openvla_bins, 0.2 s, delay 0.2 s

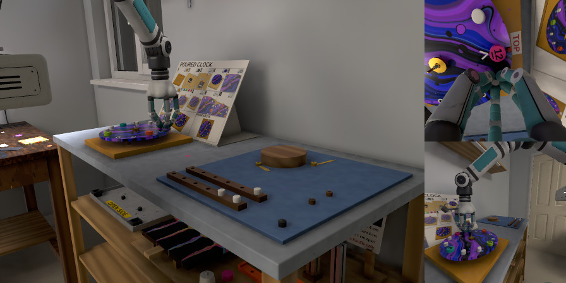R -166 -62 1220, 5 97 24, 88 7 -46, 15, tips 0 -14 147, 14 -4 147, 9 13 147, -9 13 147, -14 -4 147. Base. Camera 295, -4 -97 -24

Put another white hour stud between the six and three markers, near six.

130 122 116 127 123 127 43 128 126 128 129 128 128 129 129 128 127 129 128 127 127 128 128 128 128
